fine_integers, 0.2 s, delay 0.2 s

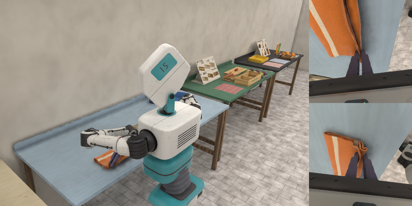R 410 -118 836, 28 37 -89, -96 3 -29, 15. L 415 90 836, 28 36 -89, -96 4 -29, 7. Base. Camera -653 986 1880, 58 -71 -41, -77 -64 3
40957,-11832,83578,-19039,18641,830,1508,41497,9027,83587,-19044,18686,781,747,0,0,0

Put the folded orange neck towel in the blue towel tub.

40964,-12029,90031,-19019,18850,978,988,41543,9005,89978,-19016,18827,907,445,6,-2,0
